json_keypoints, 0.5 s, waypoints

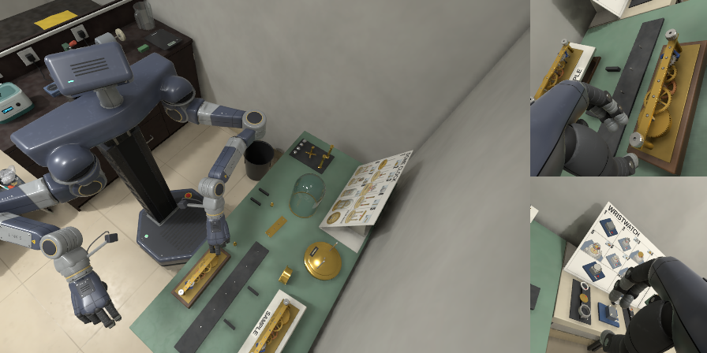R 435 -422 257, 35 -21 -91, 89 -23 39, 34, tips 14 22 124, 24 71 125, 6 71 125, -10 40 66, -21 39 59. L 492 -79 127, 3 -2 -100, -71 70 -4, 34, tips 16 -22 125, 24 -72 126, 6 -71 125, -10 -40 66, -21 -39 60. Base. Camera 774 -260 1108, -27 46 -85, 80 59 7
{"right": {"points": [393.6, -397.1, 367.3, 411.0, -416.2, 247.0, 459.1, -428.3, 268.0], "thumb": [14.5, 22.4, 124.0], "index": [23.7, 71.3, 125.3], "middle": [6.1, 71.3, 124.8], "ring": [-10.1, 39.9, 66.0], "little": [-21.2, 39.2, 59.3]}, "left": {"points": [487.8, -76.1, 247.3, 472.6, -59.9, 126.3, 511.2, -97.6, 128.5], "thumb": [15.5, -22.2, 124.6], "index": [23.6, -71.5, 125.6], "middle": [6.4, -70.9, 125.5], "ring": [-9.5, -39.6, 65.6], "little": [-21.3, -38.8, 59.6]}, "base": [0.0, 0.0, 0.000]}

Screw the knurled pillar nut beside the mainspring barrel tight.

{"right": {"points": [393.4, -396.4, 367.7, 410.8, -415.5, 247.4, 459.0, -427.7, 268.4], "thumb": [14.2, 22.2, 124.1], "index": [24.0, 71.2, 125.4], "middle": [6.2, 71.4, 124.8], "ring": [-10.2, 40.0, 65.9], "little": [-21.0, 39.1, 59.4]}, "left": {"points": [418.5, -17.8, 290.6, 436.8, -24.0, 169.1, 472.5, -59.8, 188.3], "thumb": [15.7, -22.6, 124.6], "index": [23.6, -71.6, 125.6], "middle": [5.6, -71.6, 125.6], "little": [-21.1, -38.8, 59.4]}}
